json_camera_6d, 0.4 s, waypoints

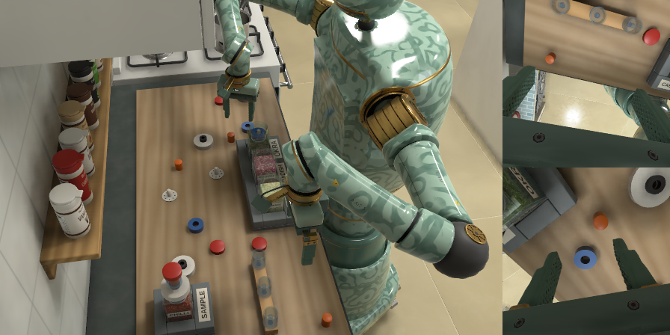R -35 -153 1457, 0 70 71, -98 -16 16, 60. L 95 131 988, 1 70 71, -18 -70 69, 110. Base. Camera 1037, 0 -70 -71
{"right": {"position": [-0.035, -0.153, 1.457], "rotation": [-0.222, 0.693, -0.686, -0.975, -0.156, 0.158], "gripper": 0.060}, "left": {"position": [0.095, 0.131, 0.988], "rotation": [-0.984, 0.132, -0.118, -0.177, -0.702, 0.690], "gripper": 0.110}, "base": [0.000, 0.000, 0.000]}

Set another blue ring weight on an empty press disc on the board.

{"right": {"position": [-0.035, -0.137, 1.474], "rotation": [-0.222, 0.693, -0.686, -0.975, -0.159, 0.155], "gripper": 0.060}, "left": {"position": [0.095, 0.131, 0.987], "rotation": [-0.984, 0.132, -0.118, -0.177, -0.701, 0.691], "gripper": 0.110}, "base": [0.000, 0.000, 0.000]}
